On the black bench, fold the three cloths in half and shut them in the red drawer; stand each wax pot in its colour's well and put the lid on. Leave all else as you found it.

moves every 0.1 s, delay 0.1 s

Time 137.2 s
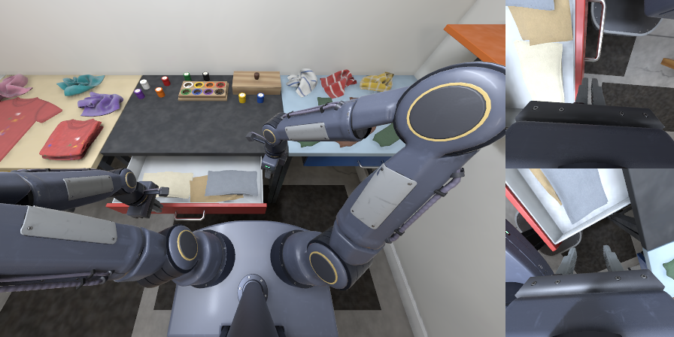C560 R520640334500600500542500591051e561530293 L412653298500600500500500400006e422528258 E500560

R527498510500514500500 L487518490
R526498509500514500503 L494522495500500500494
R525498509500513499500 L498524497
R522499508500512499500 L498525498
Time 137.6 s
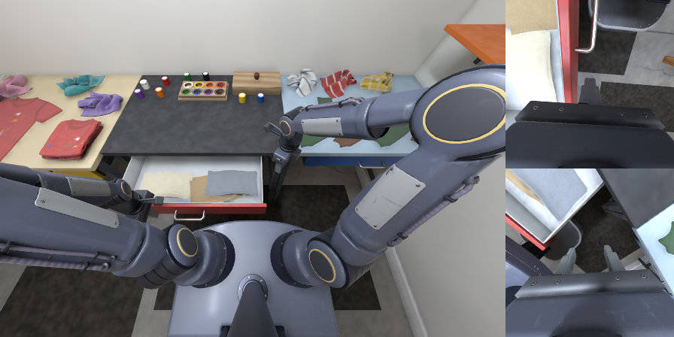C560 R531638339500600500560500580054e565530290 L407661294501600500500500400000e418529267 E500560

R519499507500510500500 L499522498
R515499505501508500500 L499518499
R509500502 L500511499
R502501500500501500500
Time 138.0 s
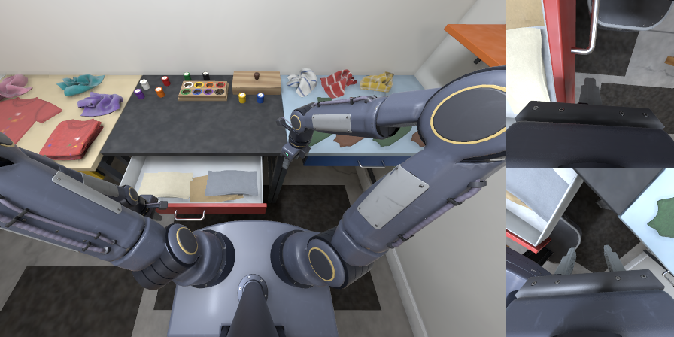C560 R539638342500600500571500570054e568530289 L406670294500600500500500400000e412535280 E500560

hold
hold
R503500500501503500500 L500501503
R506500501502506500500 L500501508501500500500
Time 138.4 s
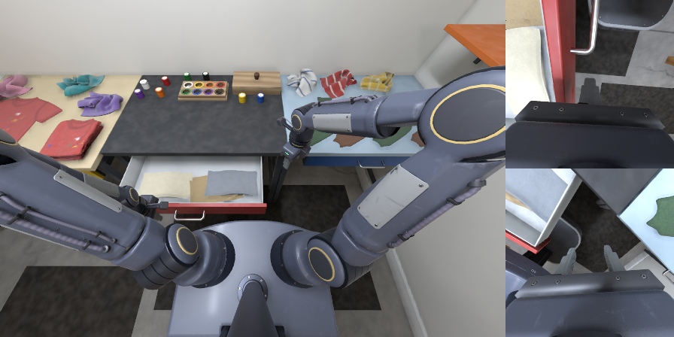C560 R539638342500600500571500570054e568530289 L406670294500600500500500400000e412535280 E500560

R508501502502508501500 L501501512502500500500
R509501503502509501503 L501501514503500500500
R510501504503511501500 L500501516503500500500
R511501504504512502500 L500502516503500500500
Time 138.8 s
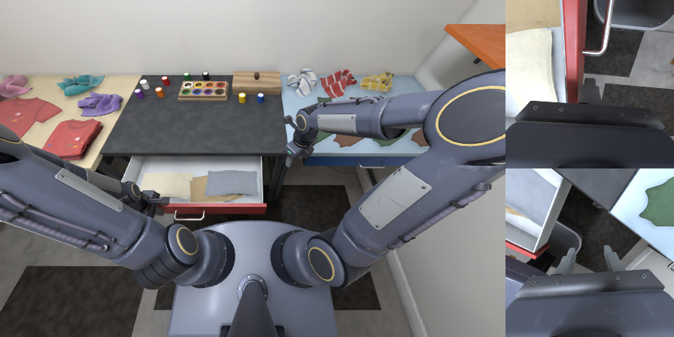C560 R542638344499600503580499560054e569530288 L406670300500600503500503400000e411536281 E500560

R512500505504514502500 L500502521505500501500
R513501506503514501500 L500502526506500501500
R513501506503514501500 L500502529507501500500
R514501505504515502500 L500503530507500500500
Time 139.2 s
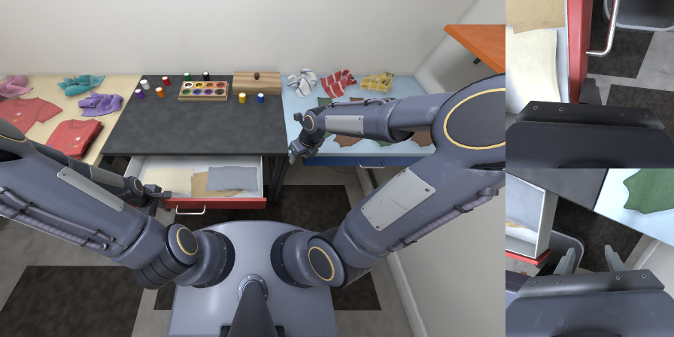C560 R548638347498600509592498540057e570529286 L406671309500599511500511401000e410537284 E500560

R513501505504515502500 L500503531508500500500
R513501505504514501500 L500503532508500500500
R512500506504513501500 L500503532508500501500
R512500505503513501500 L500503533509501501500
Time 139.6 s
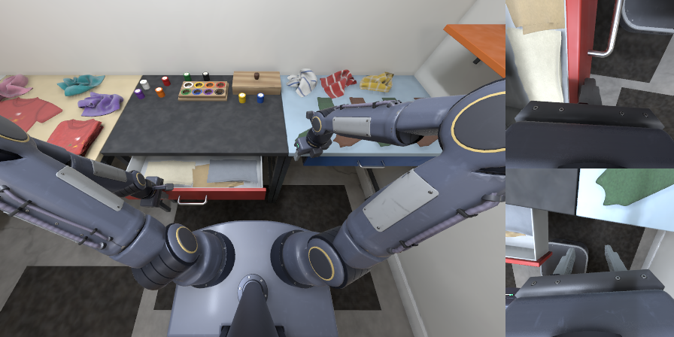C560 R554638349498599516598498519057e571529284 L406671321500598521500521402000e408539287 E500560

R511501504503512501500 L500503532510501500500
R509501504503510501500 L500503531510500500500
R508501503502508501500 L501504531509500500500
R507501502502507501500 L501504531509500500500
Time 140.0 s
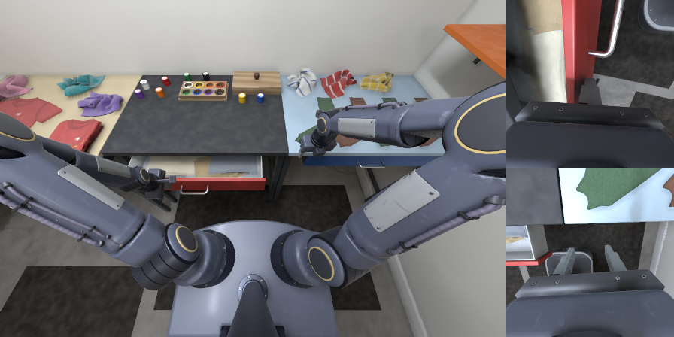C560 R557638351500598520600500505057e571529283 L406671332500595532500532405000e406542288 E500560

L501503528509500500500
R501501500 L500503527509501500500
L500503528509501500500
L500503527509500500500
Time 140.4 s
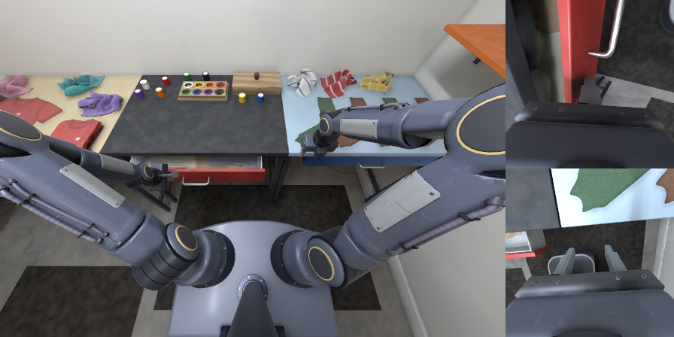C560 R559638351500598521600500500057e572528282 L406672343500590543500543410000e403545291 E500560

R500501500 L501503527509500500500
L501503526509500500500e491512506
L501503526509500500500e490512506
L501503523508501500500
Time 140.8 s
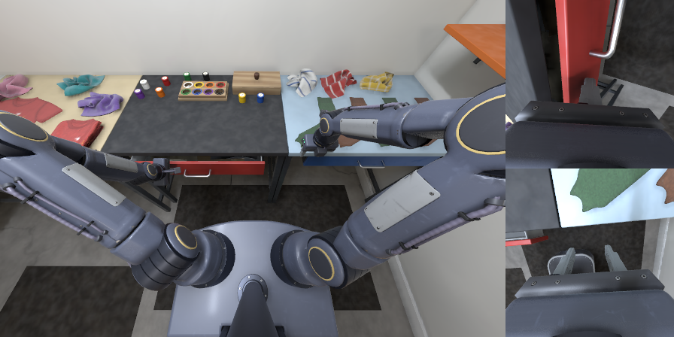C560 R559637351500598521600500500057e572528282 L406672353500584554501554416000e400549294 E500560

L501502521507501500500
L501502519505500500500
L501502516503500500500
L501502512
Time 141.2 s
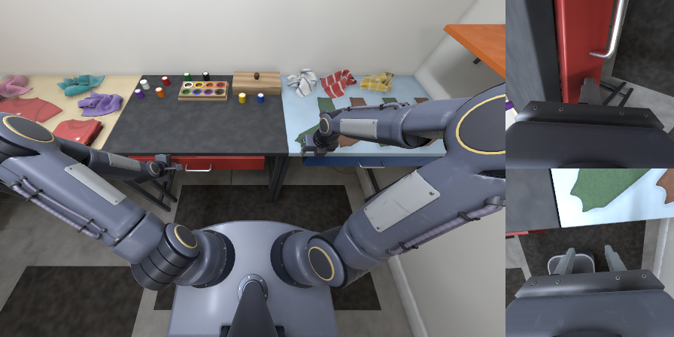C560 R559638351500598521600500500057e572528282 L406672360500579561500561421000e397553296 E500560

L501502509
L501502509
L501502508
L501502507
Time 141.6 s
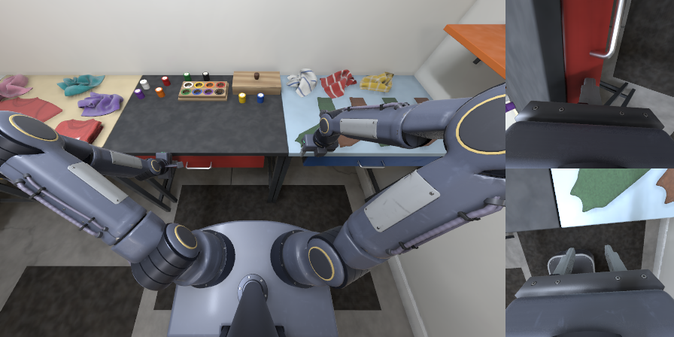C560 R559638351500598521600500500057e572528282 L406672363500579561500561421000e398554298 E500560

hold
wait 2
L501502504
L501502505
L501502507
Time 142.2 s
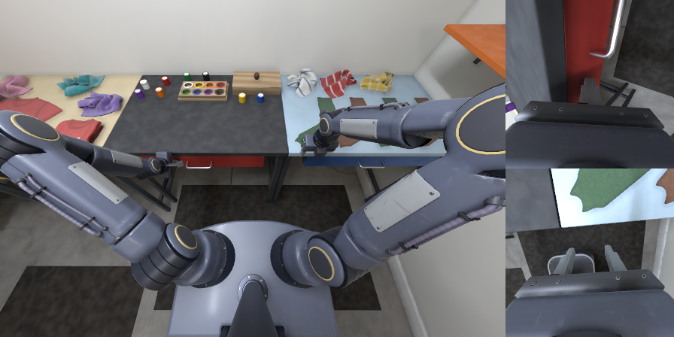C560 R559638351500598521600500500057e572528282 L406672364500579561500561421000e398554298 E500560

L501502507
L501502506
L501502505
hold
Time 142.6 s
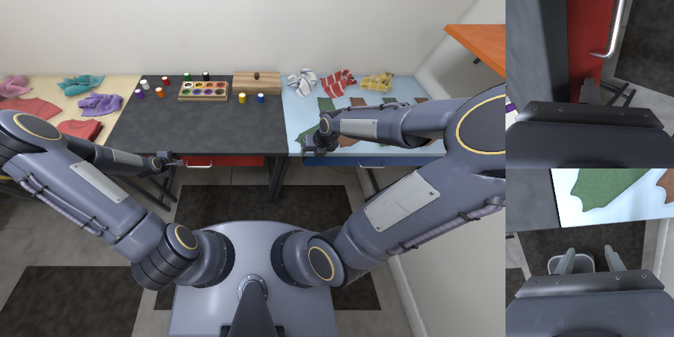C560 R559638351500598521600500500057e572528282 L406672365500579561500561421000e398554299 E500560

hold
L501502505
L501502506
L501502507
L501502508
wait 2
L501499502
L501497496499500500500
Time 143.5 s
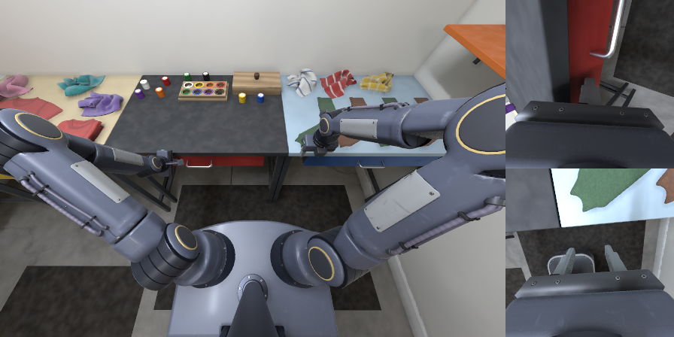C560 R559638352500598521600500500057e572528283 L406672365500580561500561420000e399554299 E500560

L501493488498500500500
L500491480497500500500
L500490478496500500500
L500490481495500500510
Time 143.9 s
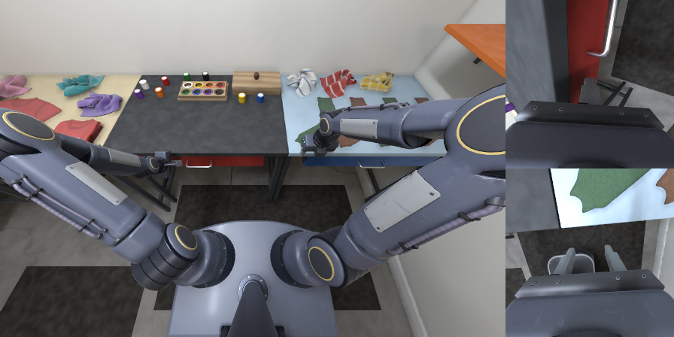C560 R559638351500598521600500500057e572528282 L406669360500581558500558419000e400550295 E500560

L502488485494499499508
L504485488492497499511
L505483489491495498500
L506481489490493497515
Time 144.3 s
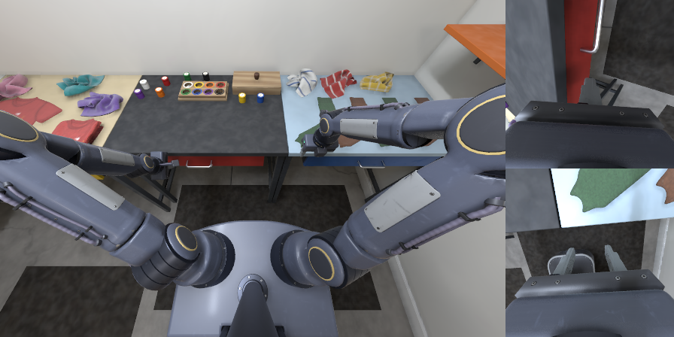C560 R559638351500598521600500500057e572528282 L407664353500587550503550413002e405543290 E500560

L507480489490492497500
L508479490490492497505
L508480490490491497500
L508482491491491496506
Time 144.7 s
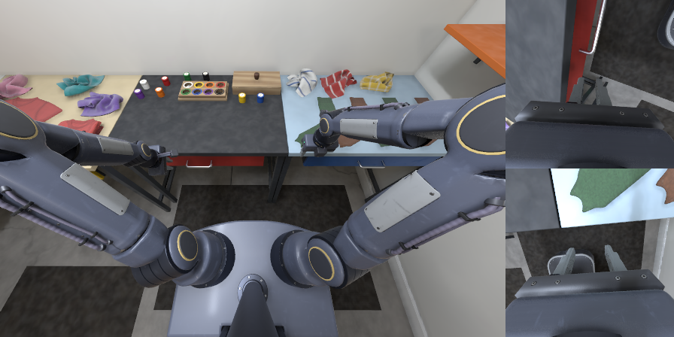C560 R559638351500598521600500500057e572528282 L410653348499594535517534408022e418533284 E500560

L508484493493491496500
L508486494494491497500
L509490497496490497500
L509494499499488497505
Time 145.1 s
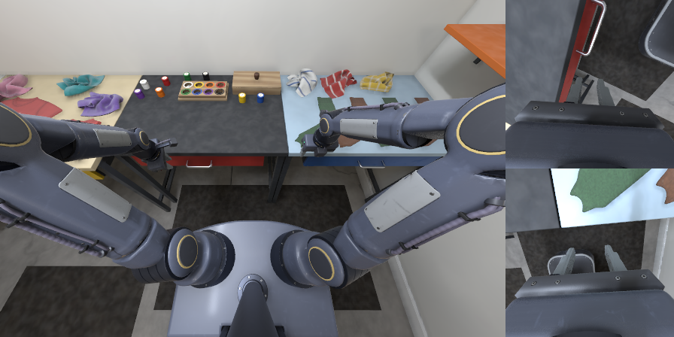C560 R559638351500598521600500500057e572528282 L414647346500597525530524408028e421531281 E500560

L510496500500486497500
L511496501500485497503
L512496501500485496500
L512496501500484496500
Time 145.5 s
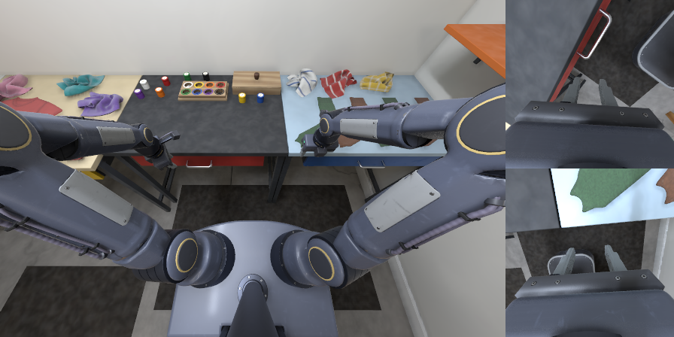C560 R559638351500598521600500500057e572528282 L418644346499597524549521415036e424530280 E500560

L512496501500483496500e510497500
L512497501500483496505
L513497502500483496500
L512497502500482496503
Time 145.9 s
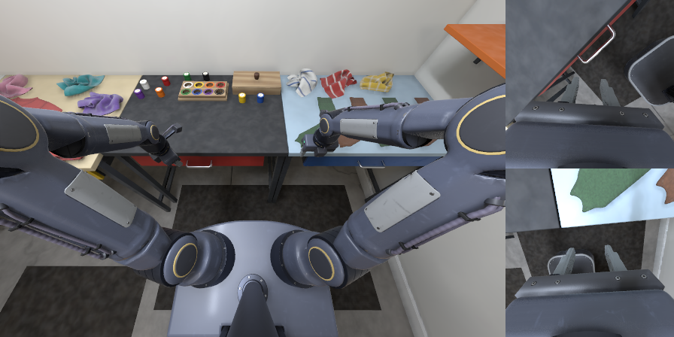C560 R559638351500598521600500500057e572528282 L424642347499597524572517433041e428528280 E500560

L513497502500482496500
L512497501500483496503
L512497501499483496500
L511498502499484496500
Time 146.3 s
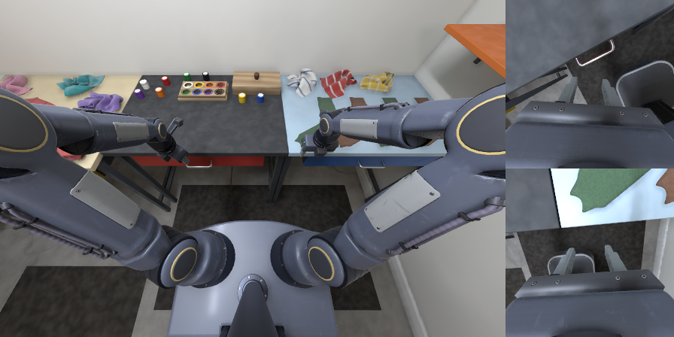C560 R559638351500598521600500500057e572528282 L428641348499597524587513452047e430528280 E500560

L511498502500485496500
L511497501500485496505
L510498501500486496500
L510498502499487496503
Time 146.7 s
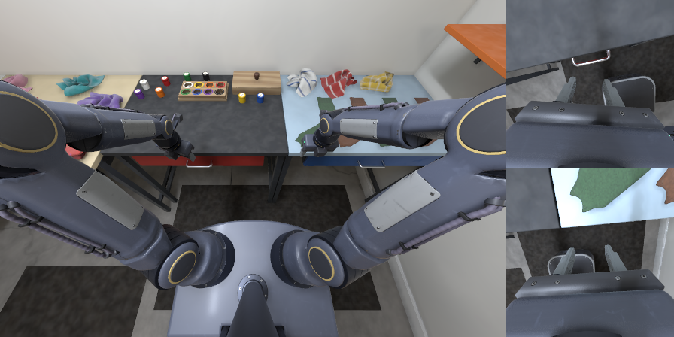C560 R559638351500598521600500500057e572528282 L433639349499597522596507474052e433527280 E500560

L509498501499488497500
L507499501500489498500
L506499500500491498500
L505499500500493498500
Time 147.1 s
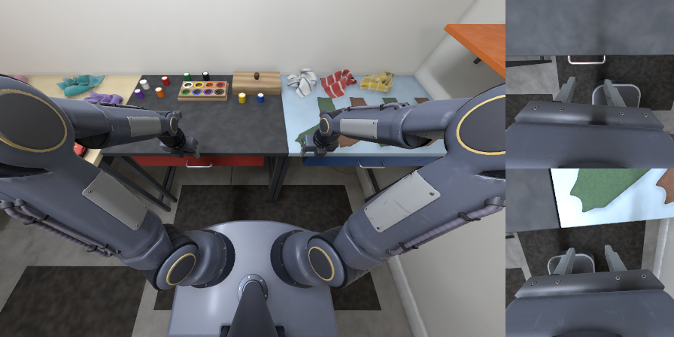C560 R559638351500598521600500500057e572528282 L437638350499598521600502493055e436527281 E500560

L503500500500496498500
L501501499500499499503
L500501499
hold
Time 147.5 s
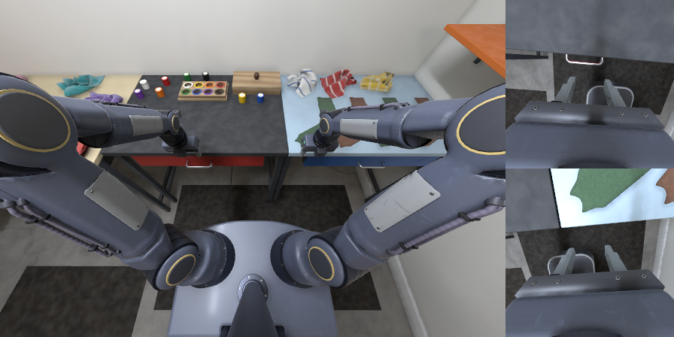C560 R559638351500598521600500500057e572528282 L439638350500598521600500500055e437527281 E500560

hold
hold
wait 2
R500499499 L500499499
R500494499e499493500 L500494499e502493499
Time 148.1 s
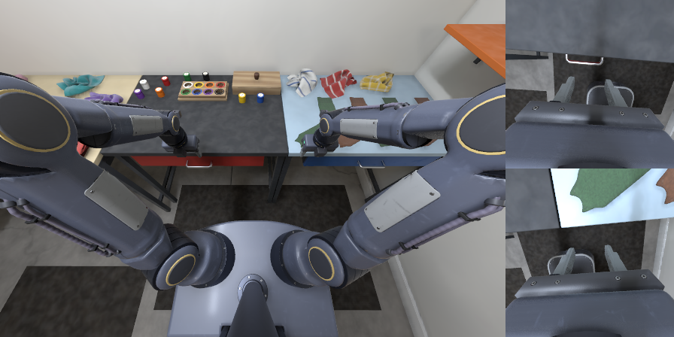C560 R559638351500598521600500500057e572528282 L439638350500598521600500499058e437527281 E500560

R500487499e499485500 L500487499e502485500
R500480499e500480500 L500480499e500480499
R500476499e501478497 L500476499e499478497
R500474499e501478497 L500475499e499478496
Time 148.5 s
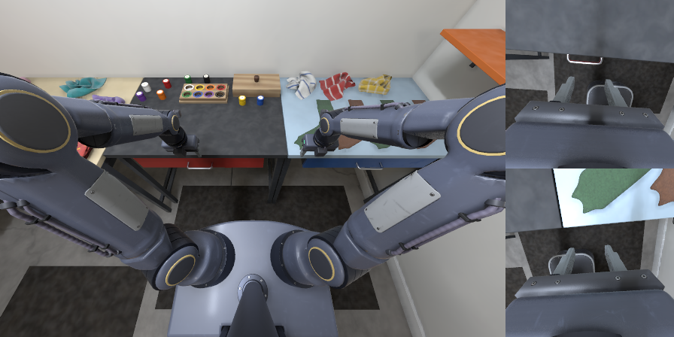C560 R559637351500598521600500500057e571528281 L439637350500598521600500499058e437527281 E500560

R500478499e500479499 L500478499e499479498
R500479500e500479500 L500479500e499479499
R499481499e500480500 L500481500e500480500
R499482499e500480500 L500481499e500480500
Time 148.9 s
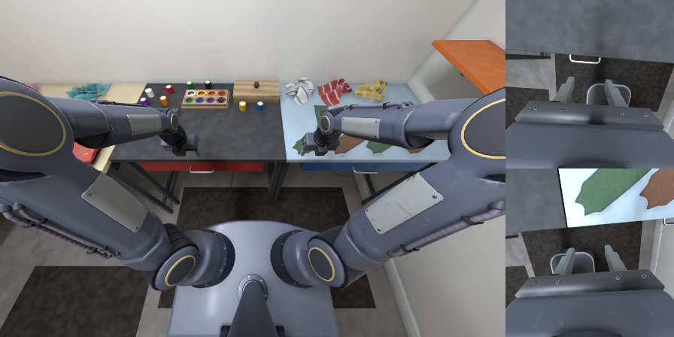C560 R559636351500598521600500500057e572528281 L439636350500598521600500499058e437527280 E500560

R500481499e500480500 L500480499e500479500
R500480499e500479500 L500480499e500479500
R500480499e500479500 L500481499e500479500
R500482499e500479501 L500482499e501479502
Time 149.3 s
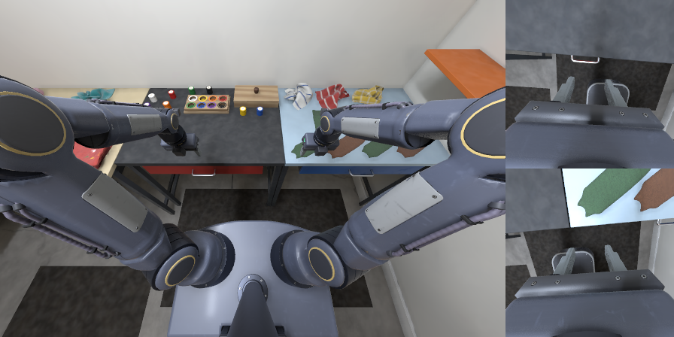C560 R559636351500598521600500500057e572528281 L439636350500598521600500499058e437526280 E500560

R500488499e499481504 L500488499e502481505
R500494499 L500494499
hold
hold
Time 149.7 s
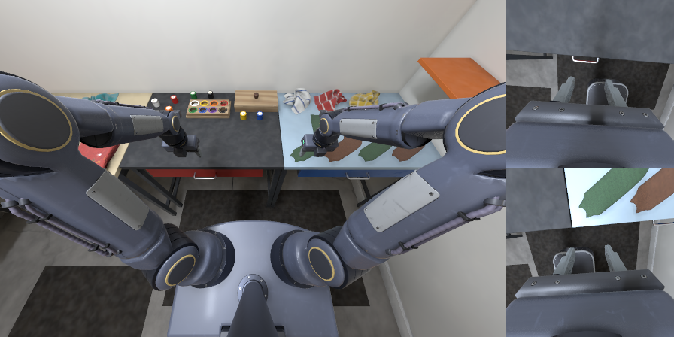C560 R558638351500598521600500500057e571528282 L439638350500598521600500499058e437527281 E500560

L500500499
hold
hold
B503502500
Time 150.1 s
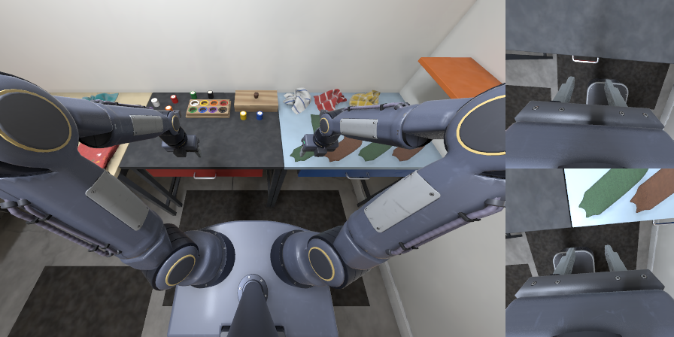C560 R559637351500598521600500500057e571528282 L439638350500598521600500499058e437527281 E500560

B508507500
B515513500
B522519500
B529524500
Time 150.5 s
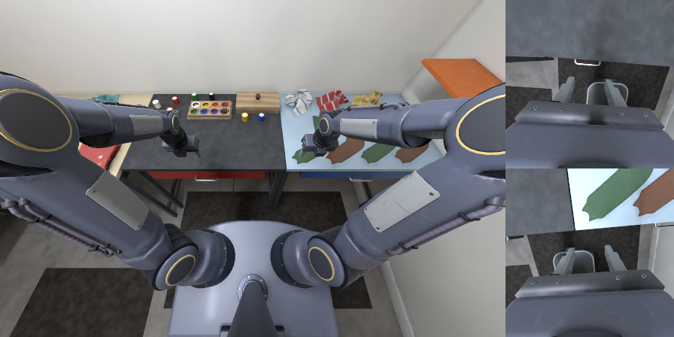C560 R558637351500598521600500500057e572528281 L438637351500598521600500499058e438527281 E500560

B535529500
B540534501
R499501500 B544538501
B546540500
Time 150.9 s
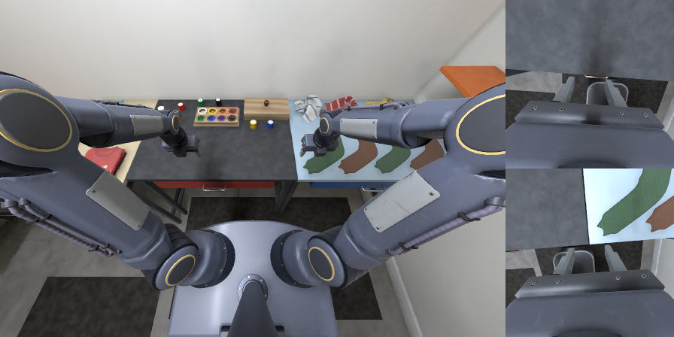C560 R558638351500598521600500500057e573528280 L439638350500598521600500499058e439527279 E500560

B550542500
B552544501
B553545501
B551543500
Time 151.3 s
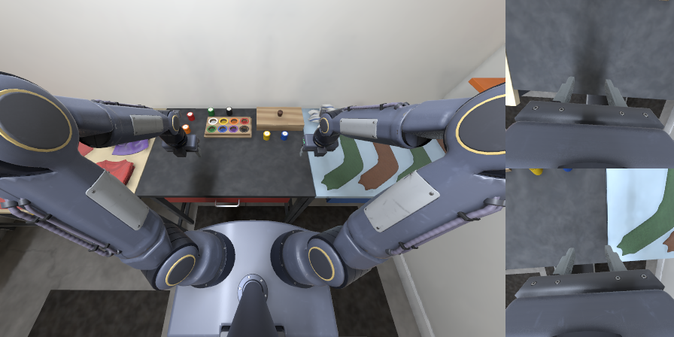C560 R559638351500598521600500500057e572528282 L439638350500598521600500499058e437527281 E500560

B550542500
B550542501
B547540501
B543537500
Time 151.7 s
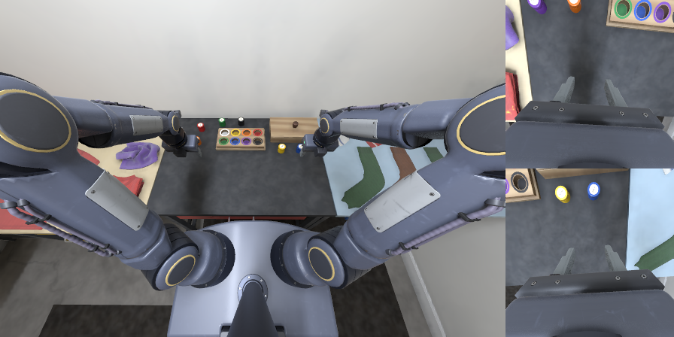C560 R559638351500598521600500500057e571528282 L439638350500598521600500499058e437527281 E500560

B536531500
B532527500
B527523501
B520517500
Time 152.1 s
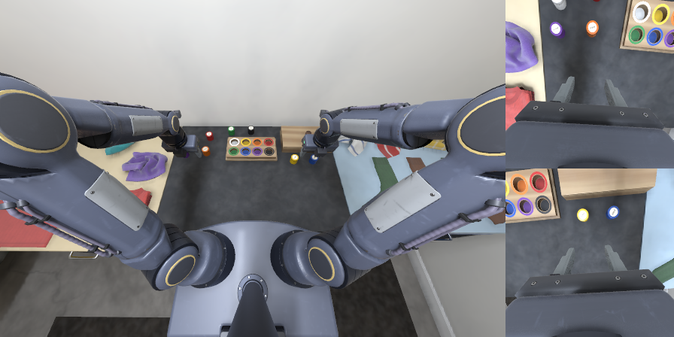C560 R559637351500598521600500500057e573528280 L439638350500598521600500499058e438527279 E500560

B513511500
hold
hold
hold
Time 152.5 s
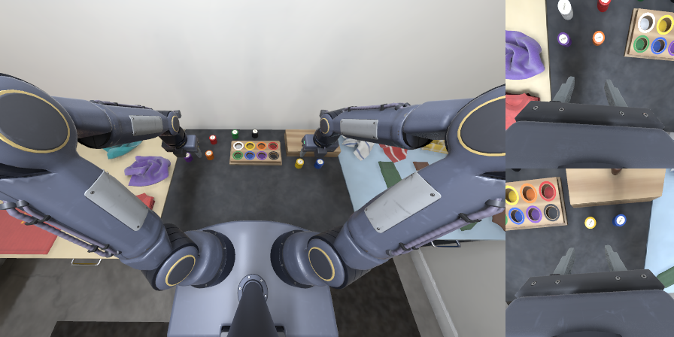C560 R559637351500598521600500500057e572528281 L439638350500598521600500499058e437527280 E500560

hold
hold
hold
hold
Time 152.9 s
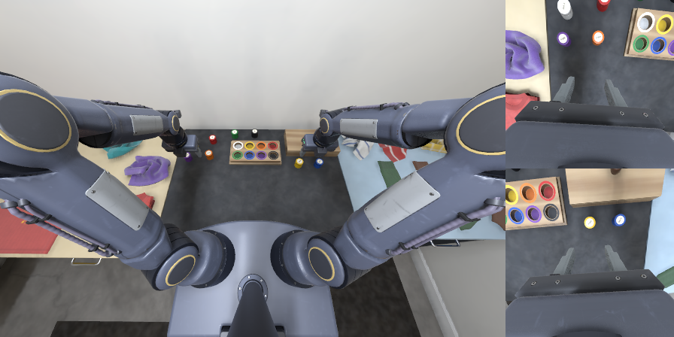C560 R559638351500598521600500500057e571528282 L439638350500598521600500499058e437527281 E500560

R500506501 L501506504
R500512504 L503512510
R501517507 L504516515
R501519507 L504519517
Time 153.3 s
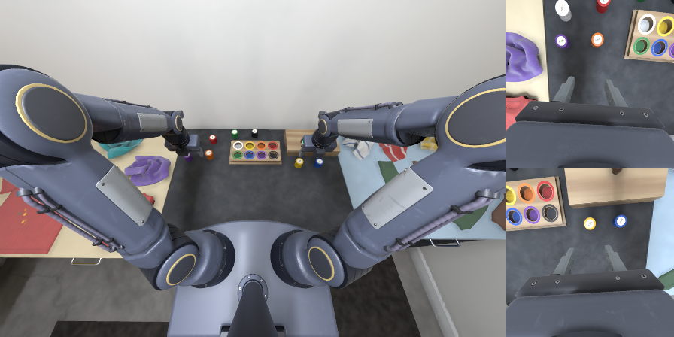C560 R559641353500598521600500500057e571529285 L439641354500598521600500499058e439528285 E500560

R501521508 L504521519
R501523509 L505523522500500500497
R501524509 L506524523500500500497
R501526509500501500500 L506526522500501500497
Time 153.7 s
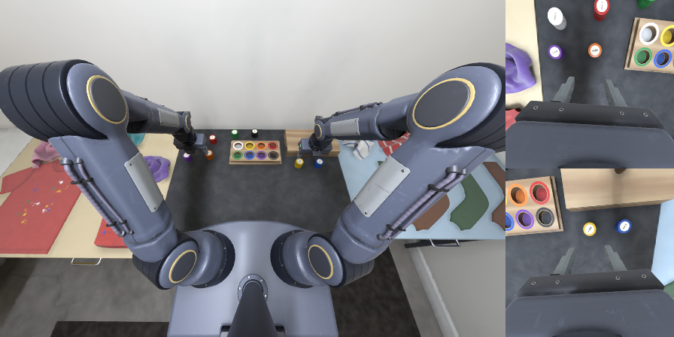C560 R559652357500598521600500500057e568534297 L442652364500598520600500500055e444535301 E500560

R501525509 L505525521
R501524509 L504524520501500500500
R500522508 L503522517
R500521507 L503521514
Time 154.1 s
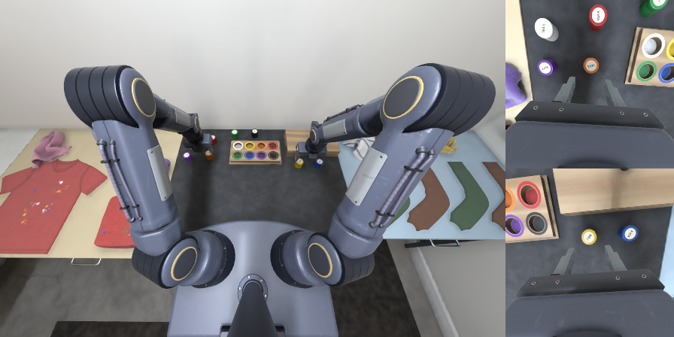C560 R560662361500598521600500499057e566540307 L444662373500598521600500499055e446543313 E500560

R500518505 L502518509
R500516504 L501516505
R500515503 L500515504
R500515503 L499515503
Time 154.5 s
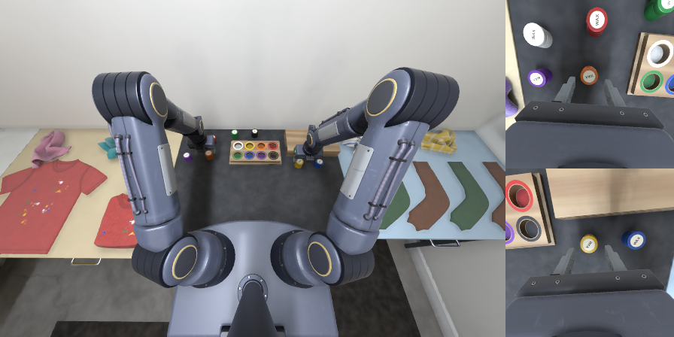C560 R560669364500598521600500499057e565543312 L444669376500598521600500499055e446547318 E500560

R500515503 L499514502
R500513503 L500513502
R500511502 L501512502
R500509501 L500508501
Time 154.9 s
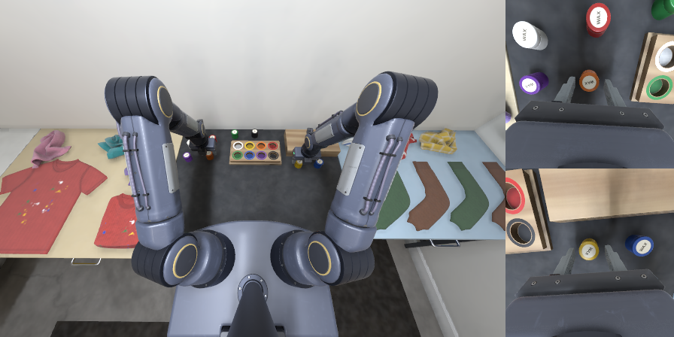C560 R560675365500598521600500499057e564548317 L444675377500598521600500499055e446552322 E500560

R500505500 L499504500
hold
L500501499
hold
hold
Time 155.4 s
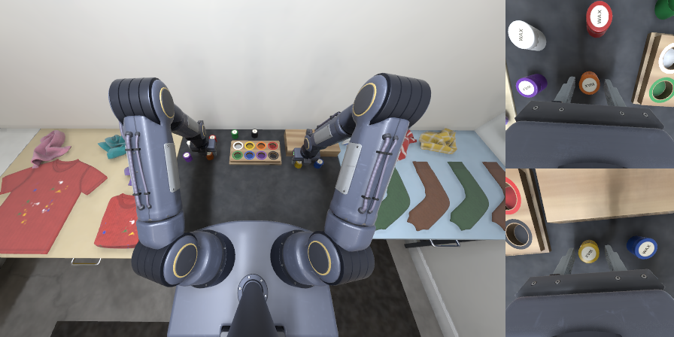C560 R560676365500598521600500499057e564549318 L444676378500598521600500499055e446554323 E500560

hold
R500500499500500500496 L500500499500500500496
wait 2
R500501499500500500496
L500501500500500500496
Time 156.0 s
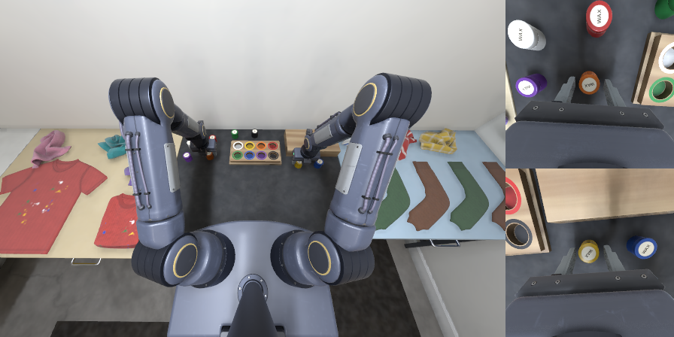C560 R560676365500598521600500499053e564549318 L444676378500598521600500499051e446553323 E500560

R500501499500500500496
L500500499500500500496
R499500499500500500496
L500500499500500500496
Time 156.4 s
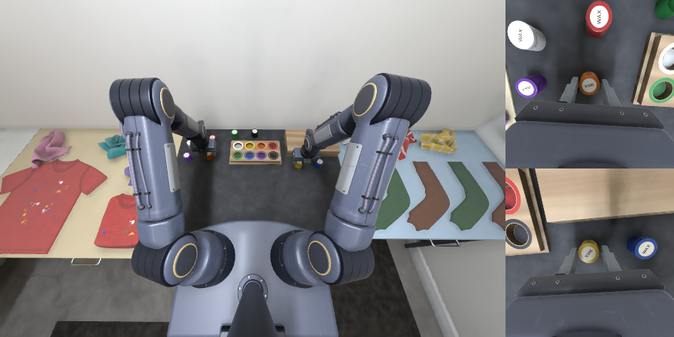C560 R560676365500598521600500499045e564549318 L444676378500598521600500499043e446554323 E500560

R500501499501500500496
L500501499500500500496
R501501499500500500496
hold
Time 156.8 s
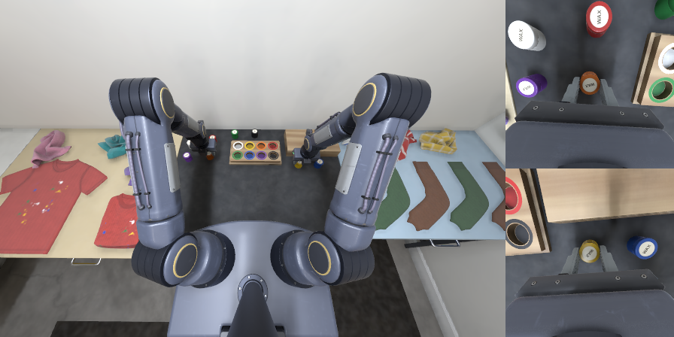C560 R560676365500598521600500499037e564549318 L444676378500598521600500499037e446554323 E500560

L500501499500500500496
hold
hold
L501496499
L503490500
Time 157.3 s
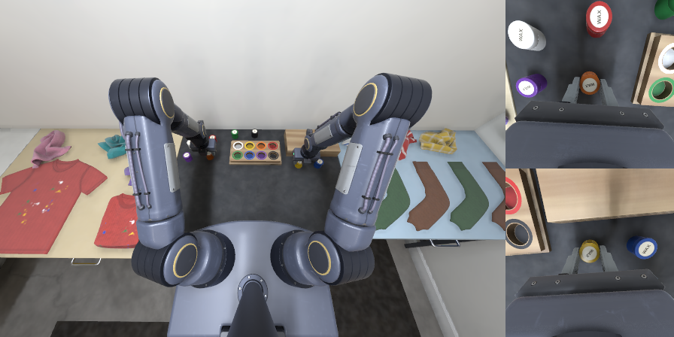C560 R560676365500598521600501499037e564549318 L444676378500598520600500499037e446554323 E500560

R500501499 L504485500
L504483500
L505483500
L507485500
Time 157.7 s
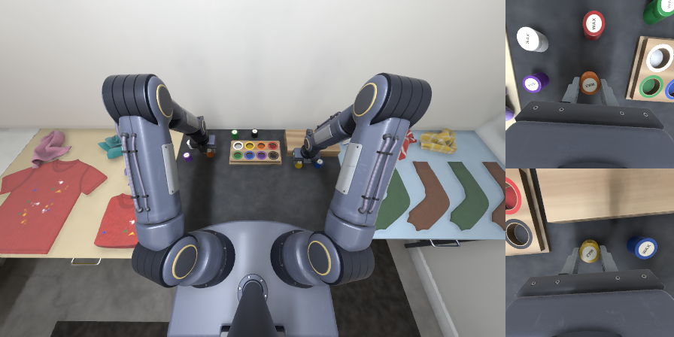C560 R560676365500598521600500499037e564549318 L446669378500598521600500499037e447550320 E500560

L514490501
L521494503
L527495504
L531495504
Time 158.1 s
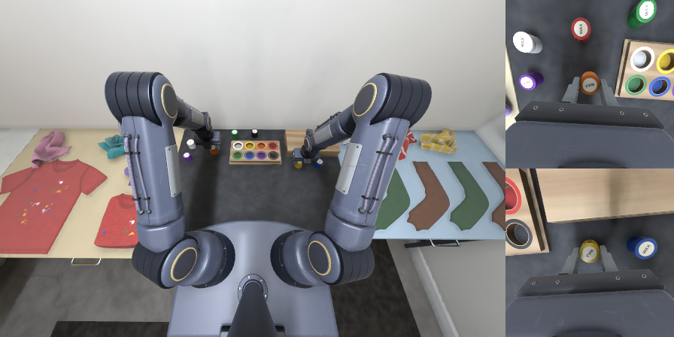C560 R560676365500598521600500499037e564549318 L453665379500598520600500499037e451547318 E500560

L534496505
L536496506
L536497505
L536497506
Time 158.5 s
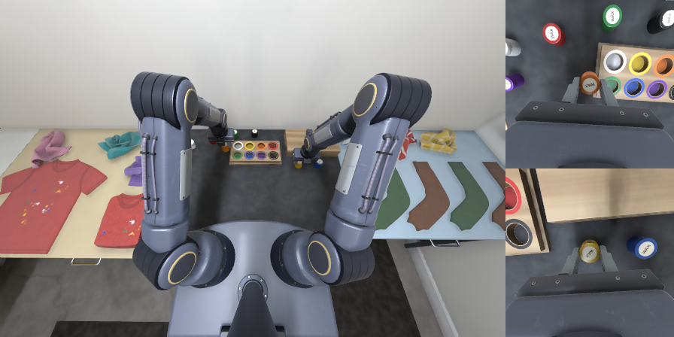C560 R560676365500598521600500499037e564549318 L468663382500598520600500499037e461548317 E500560

L535497506
L534498505
L531500505
L528501506
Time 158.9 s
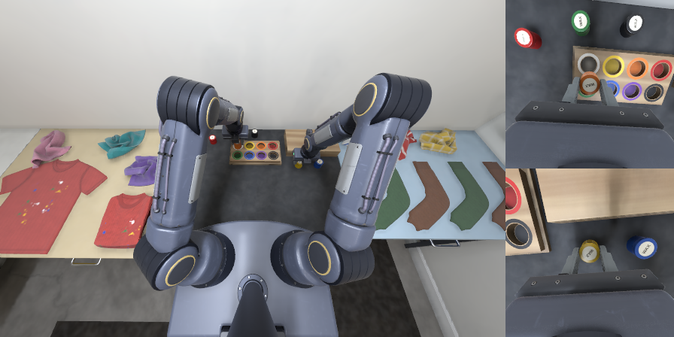C560 R560676365500598521600500499037e564549318 L484662385500598520600500499037e471550317 E500560

L526502507
L527502506
L527502506
L525503506
